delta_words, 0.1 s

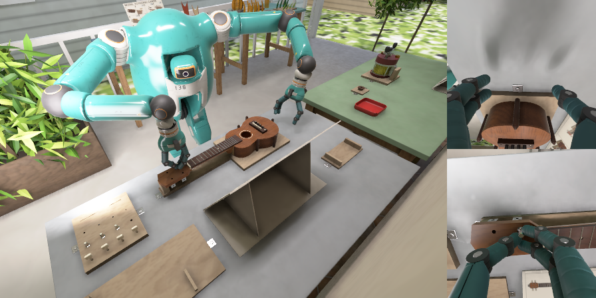R -180 560 526, 1 100 -1, 80 0 60, 0, tips 0 -8 145, 12 9 147, -12 2 144. L 276 588 850, -23 96 -16, 58 1 -81, 89, tips 0 54 145, 12 -53 147, -12 -53 147. Base. Camera 646, -2 68 73, 100 3 0

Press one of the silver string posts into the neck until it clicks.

R away 1t500507497i500492497m500500500 L down 1 tipaway 0 close 1t500500500i500500500m500500500 B500500500
